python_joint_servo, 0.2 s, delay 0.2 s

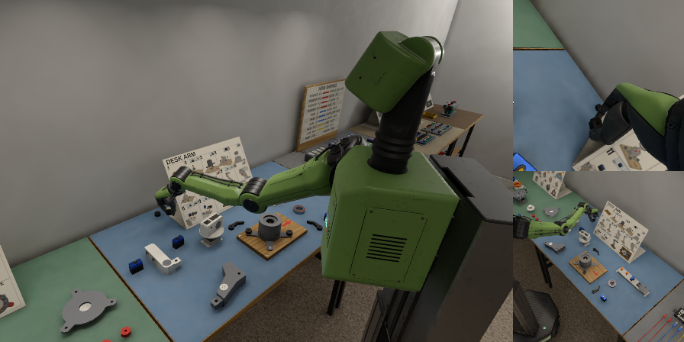R joints 44 22 45 -55 6, 670 -442 93, -7 -20 -98, 94 -35 0, 11, tips 15 28 125, 16 63 126, 6 44 66, -10 42 59. Torso joints 772. Base. Camera 224 526 826, 10 -88 -46, -99 -14 6
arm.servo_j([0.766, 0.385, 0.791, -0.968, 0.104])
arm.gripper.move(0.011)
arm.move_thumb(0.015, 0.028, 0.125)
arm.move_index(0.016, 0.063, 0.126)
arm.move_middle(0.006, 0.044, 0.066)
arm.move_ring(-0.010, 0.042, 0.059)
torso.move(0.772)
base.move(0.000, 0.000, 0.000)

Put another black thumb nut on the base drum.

arm.servo_j([0.577, 0.403, 1.243, -1.253, 0.171])
arm.gripper.move(0.000)
arm.move_thumb(0.016, 0.037, 0.123)
arm.move_index(0.016, 0.055, 0.124)
arm.move_middle(0.007, 0.044, 0.065)
base.move(0.000, 0.000, -0.001)
